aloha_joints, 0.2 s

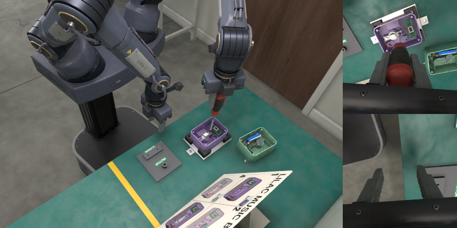R joints -10 51 8 118 -59 30 -9, 371 -85 850, 0 0 -100, 99 -17 0, 50. L joints -3 57 38 75 -51 75 -165, 535 16 1003, 0 0 -100, 59 81 0, 29. Torso joints 578. Base. Camera 769 -506 1624, -39 49 -78, 75 66 4
[-0.051, 0.995, 0.659, 1.304, -0.885, 1.317, -2.872, 0.26, -0.168, 0.890, 0.137, 2.060, -1.027, 0.526, -0.158, 0.45, 0.578, 0.000, 0.000, 0.000]

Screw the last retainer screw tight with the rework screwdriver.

[-0.084, 0.968, 0.600, 1.299, -0.828, 1.302, -2.549, 0.00, -0.168, 0.889, 0.136, 2.062, -1.027, 0.526, -0.157, 0.45, 0.578, 0.000, 0.000, 0.000]
